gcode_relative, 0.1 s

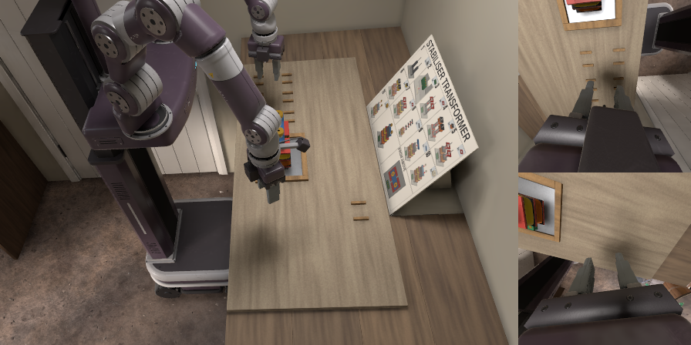R 357 -350 170, -1 0 -100, 45 -89 -1, 40. L 361 73 176, 0 -1 -100, -97 26 0, 40. Base. Camera 411 -958 1007, -7 62 -78, 100 1 -9

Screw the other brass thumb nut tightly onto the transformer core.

T2 G91 G1 X-2.0 Y7.8 Z-1.6 A-0.1 B0.0 C3.6 S40.0
